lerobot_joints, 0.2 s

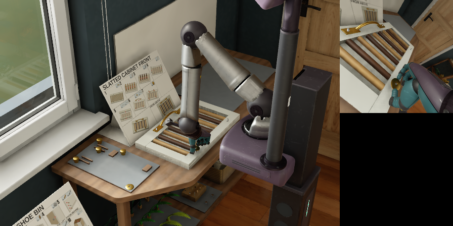R joints 0 56 14 127 88 -49 3, 359 -43 44, 0 0 -100, 14 -99 0, 16, tips 17 25 106, 17 68 107, 6 44 68, -10 41 60, -22 41 55. Torso joints 745. Base. Camera -540 1453 1382, 47 -69 -55, -83 -56 -1
{"j1.pos": 0.0, "j2.pos": 56.2, "j3.pos": 13.9, "j4.pos": 126.9, "j5.pos": 87.9, "j6.pos": -48.6, "j7.pos": 3.2, "grip.pos": 17, "thumb_x.pos": 16.6, "thumb_y.pos": 24.6, "thumb_z.pos": 106.1, "index_x.pos": 17.1, "index_y.pos": 68.3, "index_z.pos": 107.3, "middle_x.pos": 6.3, "middle_y.pos": 43.8, "middle_z.pos": 68.0, "ring_x.pos": -9.5, "ring_y.pos": 41.0, "ring_z.pos": 60.2, "little_x.pos": -21.6, "little_y.pos": 40.5, "little_z.pos": 54.8, "t1.pos": 744.6, "forward.pos": 0.0, "left.pos": 0.0, "turn_left.pos": 0.0}

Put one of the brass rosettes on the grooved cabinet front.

{"j1.pos": -0.1, "j2.pos": 56.7, "j3.pos": 13.8, "j4.pos": 126.7, "j5.pos": 87.7, "j6.pos": -48.6, "j7.pos": 3.4, "grip.pos": 15, "thumb_x.pos": 16.6, "thumb_y.pos": 25.4, "thumb_z.pos": 105.4, "index_x.pos": 17.5, "index_y.pos": 65.3, "index_z.pos": 106.2, "middle_x.pos": 6.3, "middle_y.pos": 43.7, "middle_z.pos": 68.1, "ring_x.pos": -9.6, "ring_y.pos": 41.0, "ring_z.pos": 60.2, "little_x.pos": -21.4, "little_y.pos": 40.5, "little_z.pos": 54.9, "t1.pos": 744.6, "forward.pos": 0.0, "left.pos": -0.1, "turn_left.pos": 0.0}
